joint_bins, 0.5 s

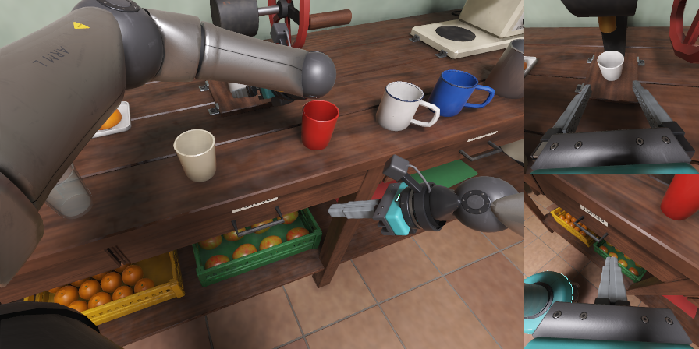R joints 87 36 -122 100 -61 14 -47, 411 29 104, 13 72 -68, 98 -18 1, 0. L joints 87 29 -109 76 -143 89 115, 588 287 200, 48 70 -53, 83 -56 1, 78. Torso joints 219. Camera 81 33 544, 60 28 -75, 42 -91 0

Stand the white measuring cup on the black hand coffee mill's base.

127 128 128 127 128 128 127 0 128 109 140 122 145 159 140 249 130
